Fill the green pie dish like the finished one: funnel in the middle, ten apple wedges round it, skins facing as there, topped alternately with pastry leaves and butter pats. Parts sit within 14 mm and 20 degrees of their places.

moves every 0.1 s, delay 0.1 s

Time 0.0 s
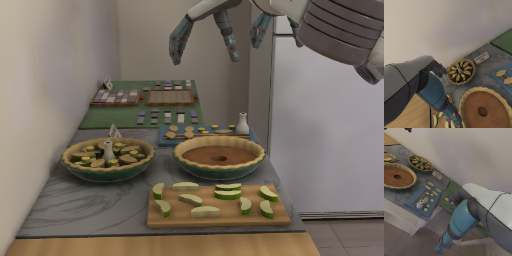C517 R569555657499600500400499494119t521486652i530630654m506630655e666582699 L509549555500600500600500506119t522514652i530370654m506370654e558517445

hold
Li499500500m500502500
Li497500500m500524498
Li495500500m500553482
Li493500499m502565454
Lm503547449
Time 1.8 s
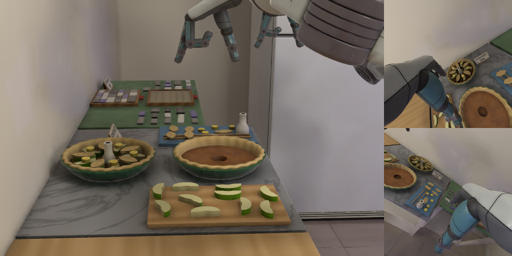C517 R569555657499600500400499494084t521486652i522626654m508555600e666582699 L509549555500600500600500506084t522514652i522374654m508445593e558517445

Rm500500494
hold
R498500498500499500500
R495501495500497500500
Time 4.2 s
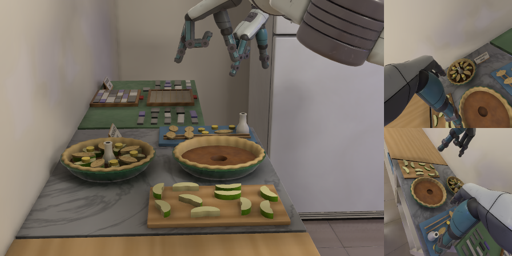C517 R542568618501600503423503436084t521486652i522625654m508555593e646546701 L508549555500600500600500506084t522514652i522374654m508445593e558518445

R495516505e511475499
R496514507499499500500e510481499
R496512509e510483499
R497510510499501500500e510486499
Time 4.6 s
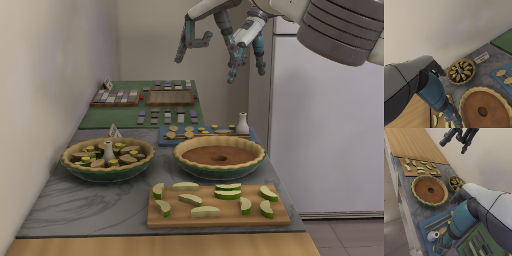C517 R540575620501600502425502434084t521486652i522625654m508555593e650534701 L509549555500600500600500506084t522514652i522374654m508445593e558518445

R498508510499501501500e510486498
R499507510499501501500e512487499
R500506510
R500506508500501500500
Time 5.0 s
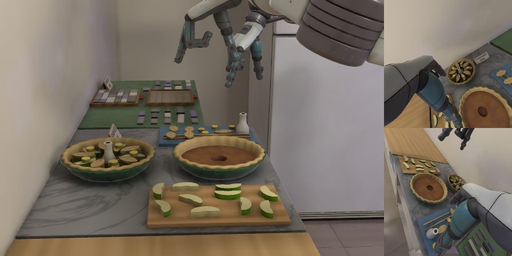C517 R539578625501600501424501435084t521486652i522625654m508555593e654529700 L509549555500600500600500506084t522514652i522374654m508445593e558518445

R500504506500501500500
R500503504500501500500
R500501502
hold
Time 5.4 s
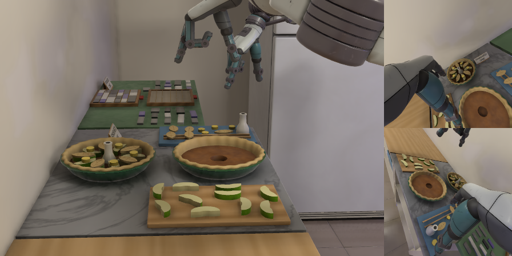C517 R539580627501600500423501436084t521486652i522625654m508555593e656528700 L509549555500600500600500506084t522514652i522374654m508445593e558518445

hold
R500501500t500503501i499496501 L503510497t500497501i500503501
R500502500t500506501i500493500 L507521492500499500500t500494501i500507500
R500503500t500509501i500491500 L514533483500498500500t500491501i500510500e502515481
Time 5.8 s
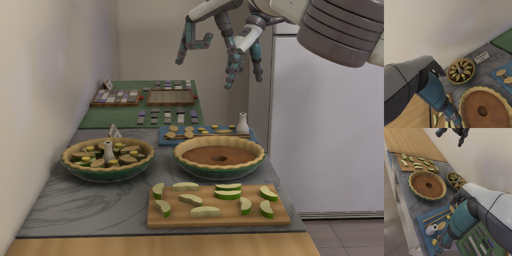C517 R539580627500600500423500436078t522489653i521620655m508555593e656528700 L510553554500600500600500506078t522511653i522379655m508445593e558520443

R500503500t500510500i500491499 L520539474500497500500t500490500i500510499e505517473
R500504500t500510500i500491500 L528547465500496500500t499490500i499509500e508522465
R500504499500500501500t500510500i500490500 L533550459500495499500t499490500i499509500e511526458
R500505499t500511500i500490500e501499500 L537554455500494499500t500490500i500510500e514527457
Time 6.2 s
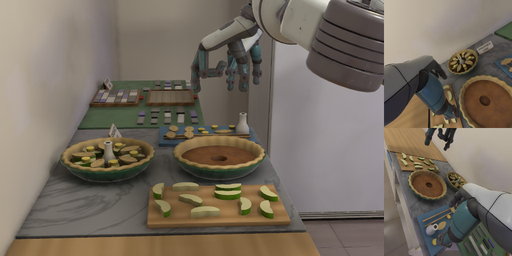C517 R539582627500600500423500436059t522502653i522608655m508555593e656528700 L520571541499600500599501512059t521498653i521392655m508445593e561528429

R500505500t500511500i500490500e501498500 L538554454500494499500t500489500i500511500e517527457
R500506500t500511500i500490500 L538555455499494499500t500489500i500511500e518528458
R500506500t500511500i500489500 L536552457499495499500t500489500i500511500e520527460
R500506500t500511500i500495500 L531548462499496499500t500489500i500505500e519526466
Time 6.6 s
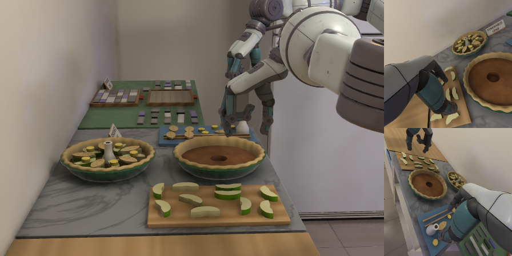C517 R539583627499600500423500436041t522514653i522596655m508555593e656527700 L533590525499600501598501519041t521486653i521404655m508446593e566537416

R500506501t500499500i500499500 L525541469499496499500t500496500i500501500e516522473
R500507501t500502500i500495500m500500498 L518533479i500504500m500500499
R500505501t500499500i500498500m500499500 L511523488500498499500i500501500m501500500
R500506500t500505500m500500501 L505513495t500497500i500502500m500500501
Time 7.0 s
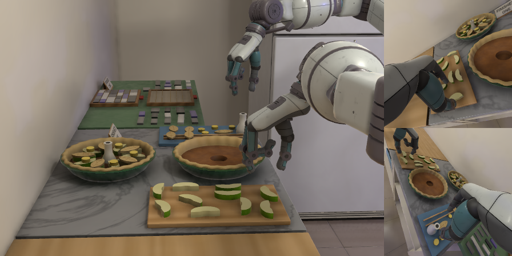C517 R539586627500600500423500436032t521520653i522590655m508554592e656528700 L542606513499600500597500523032t521480653i522409655m509446592e574548404

R500506500t500505500m500500501 Lt500499500m500500501
R500506500t500502500i500498500 Lt501496500i501505500m500500499
R500505500t500504499i501494499m500500497 Lt500499500i500501500m500499500
R500505500t500502500i500500499m500501500 Lt500499500m499500500
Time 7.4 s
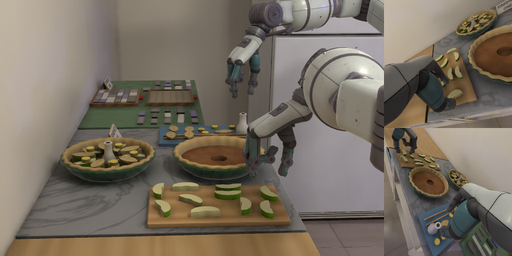C517 R539588627500600500423500436028t522524653i522589655m509554592e656528700 L543607513500600500597500524028t521477653i522411655m509446592e574549403

R500505500i500502500m500500501 Lt500498500m500500501
R500505500 Li500499500
R500505500
R500505500
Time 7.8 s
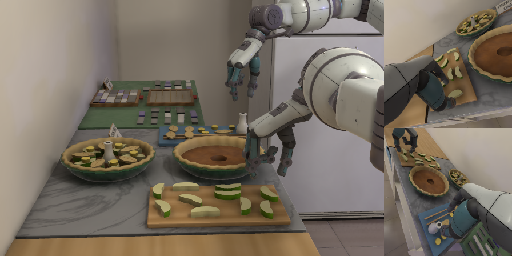C517 R539590627500600500423500436027t522525653i522591655m509554593e656528700 L543607513500600500597500524028t522475653i522410655m509446593e574548403

R500504500
R500503500
R500502500
hold
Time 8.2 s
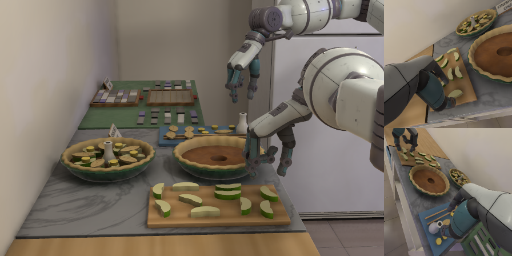C517 R539592627500600500423500436027t522525653i522591655m509554593e656528700 L543607513500600500597500524027t522475653i522409655m509446593e574548403

hold
hold
R500509500500501500500
R500518501
R501525501
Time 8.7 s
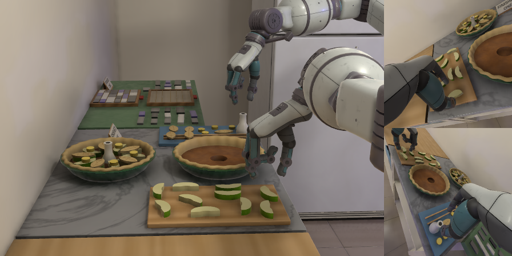C517 R539595627500600500423500437027t522525653i522591655m509554593e655528700 L543607513500600500597500524027t522475653i522409655m509446593e574548403

R501526501
R501525501
R501522501499501500500
R500516501
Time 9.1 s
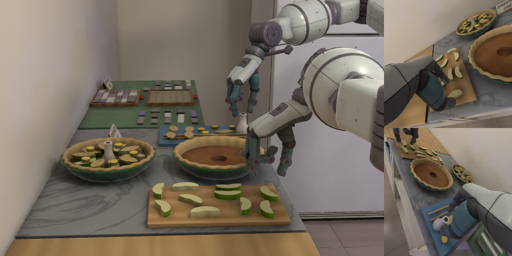C517 R539605628500600500422500437027t522525653i522591655m509554593e655530700 L543607513500600500597500524027t522475653i522409655m509446593e574548403

R501511501
hold
hold
R500500500
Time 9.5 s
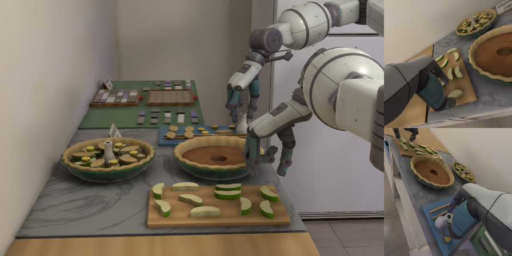C517 R539608628500600499422499437027t522525653i522591655m509554593e655530700 L543607513500600500597500524027t522475653i522409655m509446593e574548403

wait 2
R499500501t500503500i500497500
Rt500505500i500495500
hold
Rt499504500i500495500
Rt499504500i500495500
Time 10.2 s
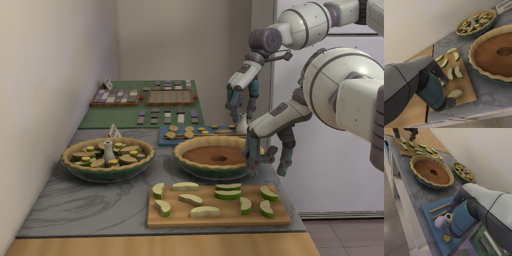C517 R539608628500600499422499437021t522529653i522587655m509554593e654530700 L543607513500600500597500524027t522475653i522409655m509446593e574548403

Rt500504500i501495500
Rt500504500i500495500
Rt500504500i500495500
Rt500504500i501495500
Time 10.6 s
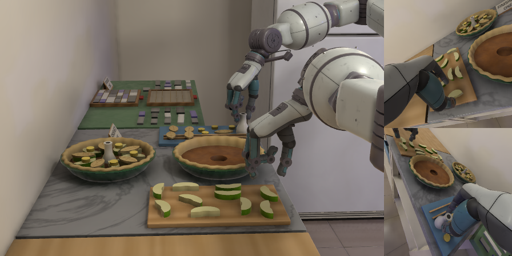C517 R539608628500600499422499437013t521534653i523580655m509554593e654530700 L543607513500600500597500524027t522475653i522409655m509446593e574548403

Rt500504500i501495500
Rt500504500i501495500
Rt500502499i500498499
Rt500505498i500495498m500500496
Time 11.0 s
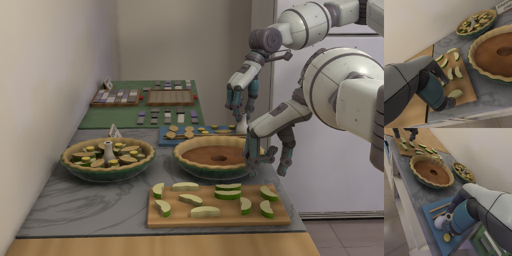C517 R539608628500600499422499437008t521537654i524577655m509554593e654530700 L543607513500600500597500524027t522475653i522409655m509446593e574548403

hold
R500497500t501507499i501494499m500500496
R500493499t501506499m500500496
R498488496m500500496
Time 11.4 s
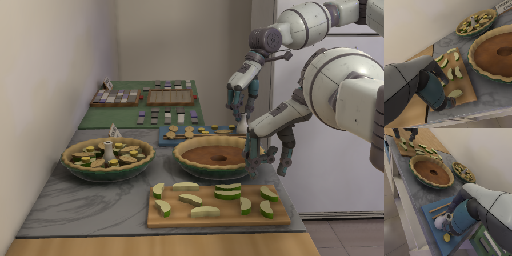C517 R539607628500600499422499437007t521538653i524576655m509554588e654530700 L543607513500600500597500524027t522475653i522409655m509446593e574548403

R496486490m500500496
R492485479500499500500
R490486471m500500496
R489489469500499500500
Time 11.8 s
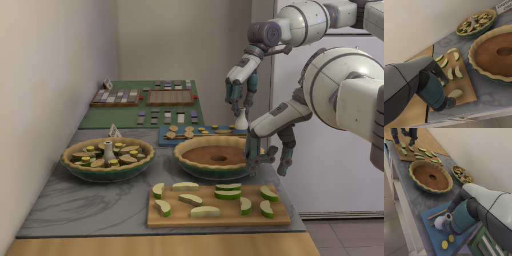C517 R537601621500600499423499437007t521538653i524576655m509555583e649541701 L543607513500600500597500524027t522475653i522409655m509446593e574548403

R489491472
R489493473500499500500e464583490
R489493470e458571483
R486493461501499500500e448562476
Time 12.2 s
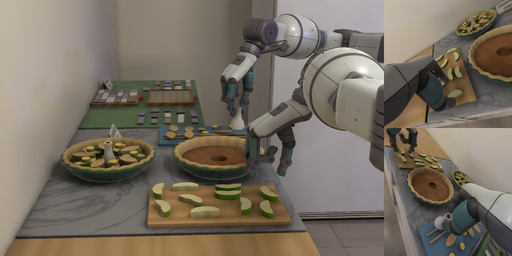C517 R533598611500600499423499436007t521538653i524576655m509554581e640565700 L543607513500600500597500524027t522475653i522409655m509446593e574548403

R483494453501498500500
R481496446
R480499443500498500500
R480502442500498500500
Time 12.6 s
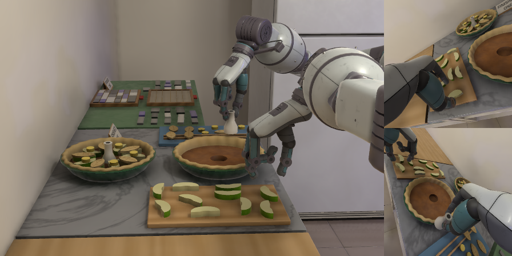C517 R525596589500600499425500434007t521538653i524576655m509554581e611591684 L543607513500600500597500524027t522475653i522409655m509446593e574549403

R481505444500497500500
R484507451
R486508460500498501500
R490508472 L500500500
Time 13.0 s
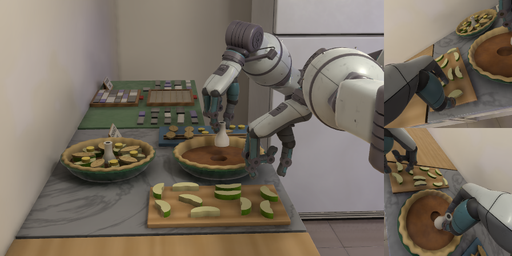C517 R518599571501600500427501432007t521538653i524576655m509554581e596599672 L543607513500600500597500524027t522475653i522409655m509446593e574549403

R494507482
R497504491
hold
hold
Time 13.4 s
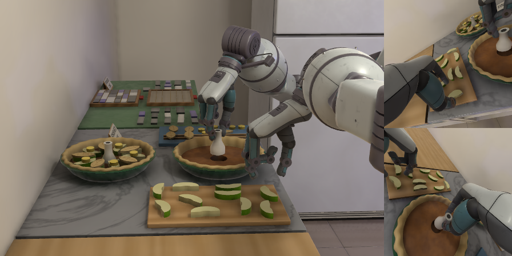C517 R516601564500600500427500431007t521538653i524576655m509554581e589602665 L543607513500600500597500524027t522475653i522409655m509446593e574549403

hold
R501504502499500500500
R502508503498500501500
R503509504
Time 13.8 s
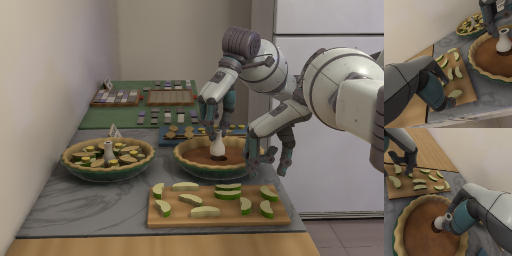C517 R516602565499600499427499431007t521538653i524576655m509554581e591603666 L543607513500600500597500524027t522475653i522409655m509446593e574549403

R503507504
R501506502499500500500
R500508500
R500510500
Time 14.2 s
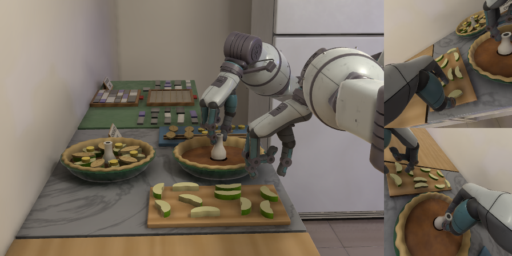C517 R517605566499600497427497431007t521538653i524576655m509554581e594604668 L543607513500600500597500524027t522475653i522409655m509446593e574549403

R501510500
R500508500
R500506500
hold
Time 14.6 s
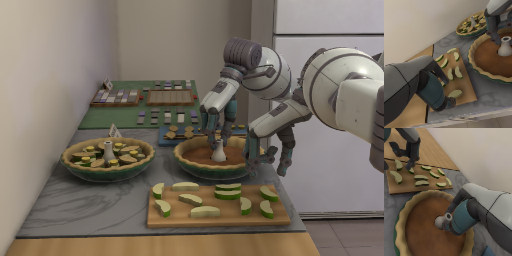C517 R517609566499600497427497431007t521538653i524576655m509554581e596605668 L543607513500600500597500524027t522475653i522409655m509446593e574549403

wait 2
Rt501504499i500496499m500501500
Rt500501500i500499500m500501500
Rt500499500i500501500m500499500
Rm500499500
Rt500499500i500501500
R500500500t500499500i500501500
Rt500497500i499503500
Rt500494500i499507500m500500503
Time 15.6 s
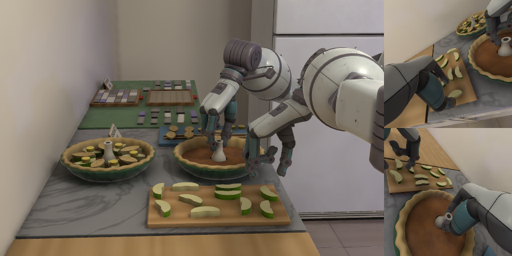C517 R517609566499600497427498431010t521536653i524578655m509554581e596605668 L543607513500600500597500524027t522475653i522409655m509446593e574549403

Rt501491500i499510500m500501505
R500500501t500491500i499510499m500500505
R498498505501502500500
R497497512501505499500t500498500m500500507
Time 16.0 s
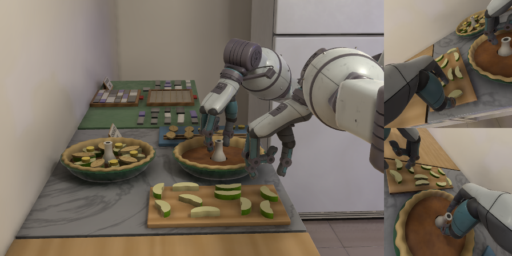C517 R516609566499600498427498432026t521526653i522590654m509554587e596605668 L543607513500600500597500524027t522475653i522409655m509446593e574549403

R493496525501509498500
R489496538502513497500
R485496552503518496500
R483496561504521496500
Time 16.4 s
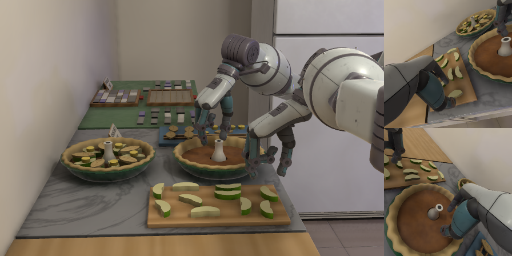C517 R513607580503600500416502446027t521525653i522591654m509555592e600601674 L543607513500600500597500524027t522475653i522409655m509446593e574549403

R481497567504523495500
R480499570503524494500
R479501571503525494500e514481516
R479502572503525494500e512482514
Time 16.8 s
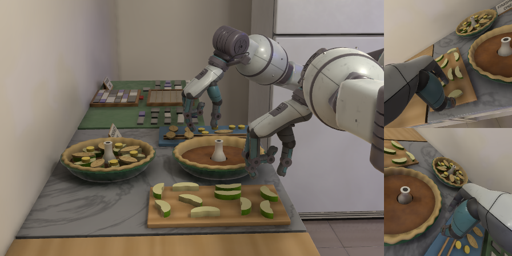C517 R506607608511599501404511476027t521525653i522591654m509555593e607594681 L543607513500600500597500524027t522475653i522409655m509446593e574549403

R480502571503525494500e509485511
R481504567502523494500e506489507
R483505558501520495500
R486504548501516496500
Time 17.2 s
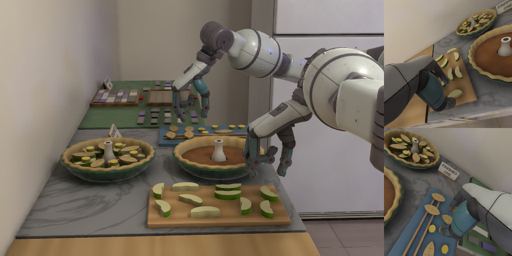C517 R499608635519598497402520507027t521525653i522591654m509555593e609589684 L543607513500600500597500524027t522475653i522409655m509446593e574548403

R491504532501511497500
R494503520501507498500
R497502508
hold
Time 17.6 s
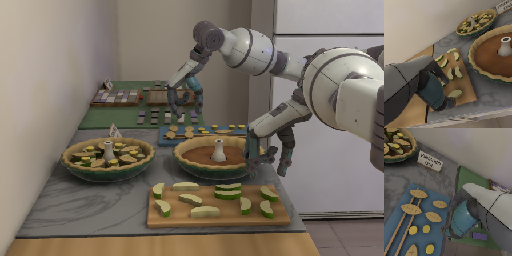C517 R496609644522597495405523519027t521525653i522591654m509555593e609588685 L543607513500600500597500524027t522475653i522409655m509446593e574549403

hold
R500505499
R499510499
R499514498
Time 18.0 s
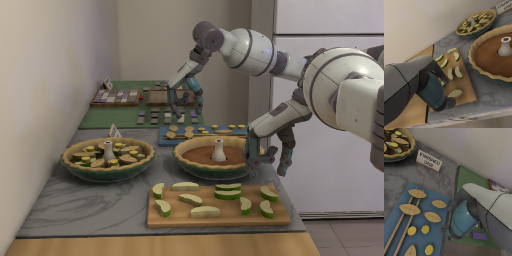C517 R496611644522597495404523519027t521525653i522591654m509555593e609589684 L543607513500600500597500524027t522475653i522409655m509446593e574549403

R499514497501501501500
R500513497
R499509498
R498505499
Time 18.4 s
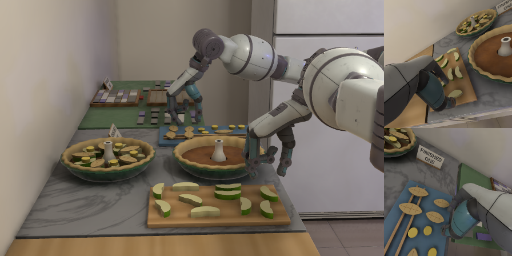C517 R496615644521598496404522520027t521525653i522591654m509555593e610590684 L543607513500600500597500524027t522475653i522409655m509446593e574549403

R496502499
R492501500
R488501500
R484501499i500501501
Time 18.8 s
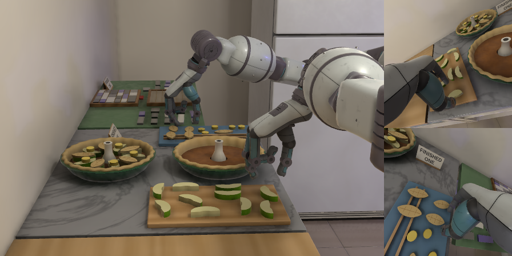C517 R493616643521598496404522520027t521525653i522590654m509555593e608591683 L543607513500600500597500524027t522475653i522409655m509446593e574549403

R482501498
R483501496
R486501496
R491501496i499502500
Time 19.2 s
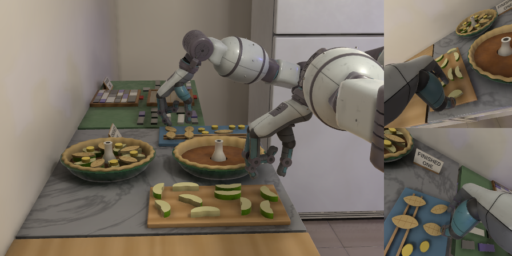C517 R487616642521598496404522520026t521525653i522589655m509555593e603593679 L543607513500600500597500524027t522475653i522409655m509446593e574548403

R495500498i499503500
R498495499
R501490500
R501490499500500501500
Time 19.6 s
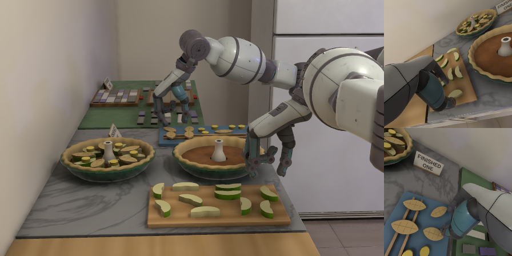C517 R485614642521598496404522520028t521525653i522592655m509555593e600593678 L543607513500600500597500524027t522475653i522409655m509446593e574549403

R501493498501500503500i500499500
R499495496501500507500
R499495495502500510500
R499495493502500512500e515499510
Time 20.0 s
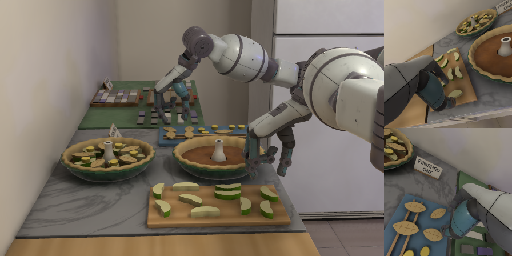C517 R485612641515599497403515520027t521525653i522591655m509555593e601592678 L543607513500600500597500524027t522475653i522409655m509446593e574549403

R499494494502500512500
R499496495501500509500
R499496497501500506500
hold
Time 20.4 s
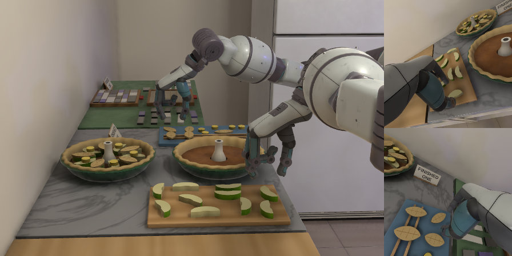C517 R484610638500600500402500520027t521525653i522591655m509555593e607592682 L543607513500600500597500524027t522475653i522409655m509446593e574549403

hold
hold
R505500499500496499500
R510500498499492499500
R520499496499485497500
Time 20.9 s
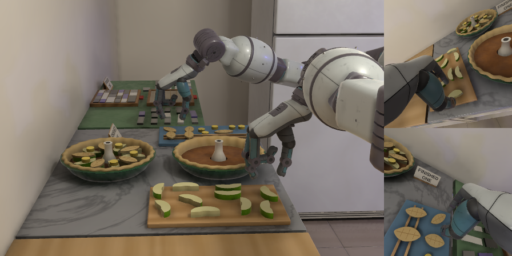C517 R485610638500600501401500517027t521525653i522591655m509555593e609592683 L543607513500600500597500524027t522475653i522409655m509446593e574549403

R530499494499478495500
R542498492500469493500
R550498490501463492500
R554498489502459491500
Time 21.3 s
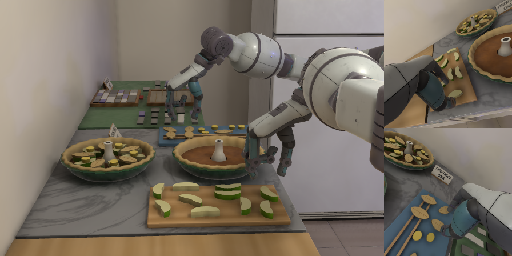C517 R498609635507600503402507483027t521525653i522591655m509555593e619586690 L543607513500600500597500524027t522475653i522409655m509446593e574549403

R554498489502459491500
R547499490502464492500
R539499492502471493500
R527499494502480495500
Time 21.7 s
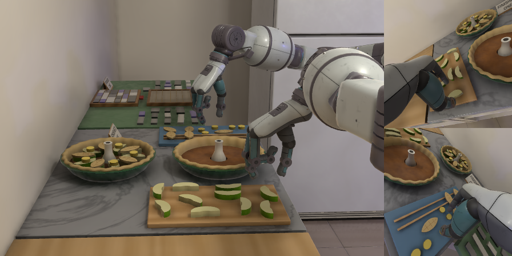C517 R517609631513599511421517441027t521525653i522591655m509555593e625580693 L543607513500600500597500524027t522475653i522409655m509446593e574549403

R517499496502488496500
R508500498501494497500
hold
hold
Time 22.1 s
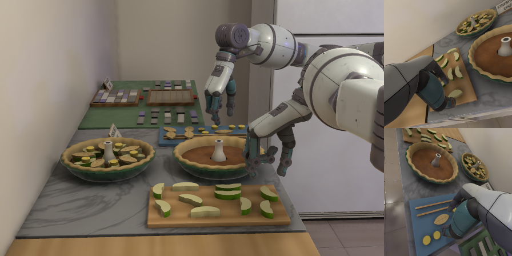C517 R525609630515597517436522427027t521525653i522591655m509555593e625579694 L543607513500600500597500524027t522475653i522409655m509446593e574549403

hold
R500505500
R500510500
R500514500
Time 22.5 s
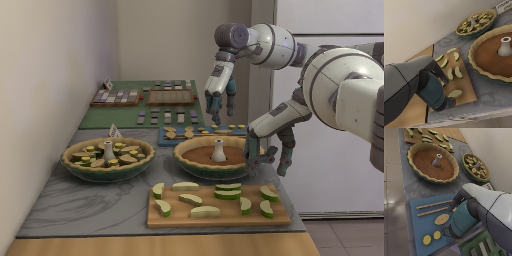C517 R525610630515597517436523427027t521525653i522591655m509555593e626580694 L543607513500600500597500524027t522475653i522409655m509446593e574549403

R500514501
R500513500
R500510501e504497502
R499505501
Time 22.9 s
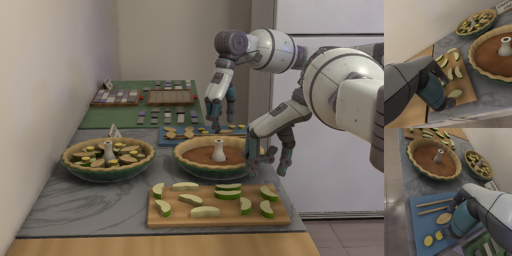C517 R525615630515597517436523427027t521525653i522591655m509555593e627580694 L543607513500600500597500524027t522475653i522409655m509446593e574549403

R498502504
R497501507
R496500511
R496500513
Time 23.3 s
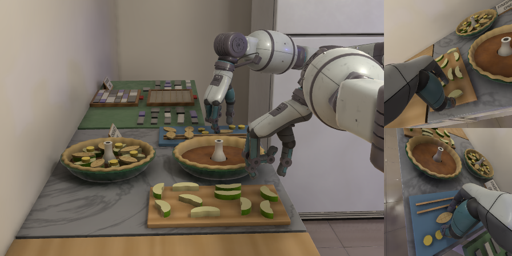C517 R524616631515597517436523427027t521525653i522591655m509555593e627579694 L543607513500600500597500524027t522475653i522409655m509446593e574549403

R497500512
R498501510
R499500506
R500495502
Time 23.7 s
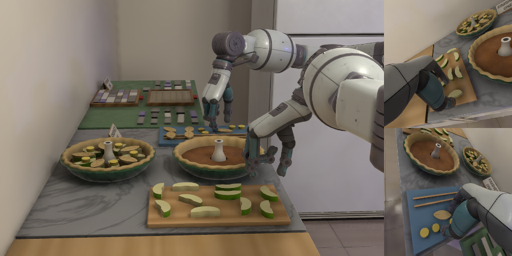C517 R523616636515597517436522427027t521525653i522591655m509555593e628578695 L543607513500600500597500524027t522475653i522409655m509446593e574549403

R501490499
R501489499499501501500
R502492500497501503500
R503495503494500505500
